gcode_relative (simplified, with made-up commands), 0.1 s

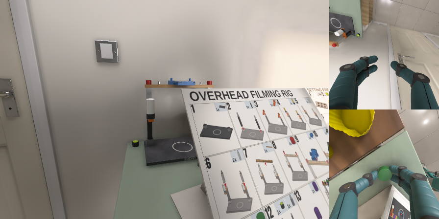R -34 -593 16, -1 1 -100, -45 89 1, 23, tips 0 -21 145, 12 19 146, -12 20 146. L 576 -2 532, 38 -18 -91, 42 91 0, 28, tips 0 23 145, 12 -22 147, -12 -22 147. Base. Head -46 11. Camera 170 -67 268, 69 -71 -18, -72 -70 0

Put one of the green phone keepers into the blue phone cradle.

T1 G91 G1 X1.9 Y-1.6 Z7.9 A1.2 B-0.1 C0.9 S8.0
T1 M100 (middle) 0.0 -1.1 0.4
T2 G91 G1 X0.0 Y0.0 Z0.0 A0.0 B0.0 C0.0 S27.9
